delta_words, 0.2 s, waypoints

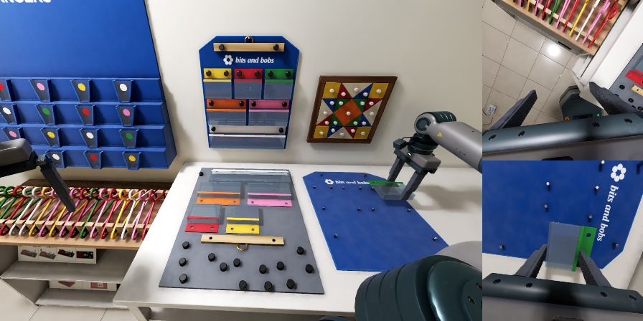R 581 483 546, 0 100 -1, 3 1 100, 72. L -448 328 274, 0 100 0, 82 0 57, 128. Base. Head -35 33. Camera 1346, 0 55 84, 100 0 0

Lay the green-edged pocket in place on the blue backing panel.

R right 6 down 10 away 3 tipright 1 close 3 L right 0 tipaway 0 B500500500 E501500
